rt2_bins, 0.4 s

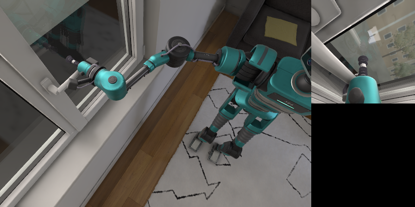R 450 -720 1236, 2 -100 0, -26 0 97, 40. Camera 652 -297 1725, -41 -18 -89, -53 85 7

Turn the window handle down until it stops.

0 128 131 121 128 128 127 0
